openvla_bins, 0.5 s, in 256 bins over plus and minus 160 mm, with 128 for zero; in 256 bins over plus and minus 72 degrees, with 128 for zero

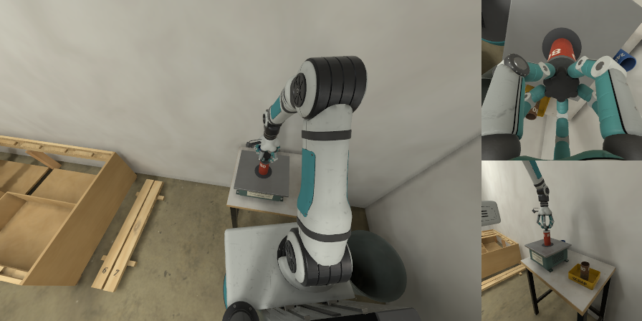R 131 -26 939, 0 57 82, 62 -64 45, 42, tips 0 -28 145, 25 -9 145, 18 23 145, -17 25 145, -29 -9 146. Base. Camera 1061, 0 -57 -82

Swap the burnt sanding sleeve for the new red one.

129 128 128 129 184 209 43 128 128 128 129 129 128 128 128 128 128 127 128 128 128 128 128 128 128
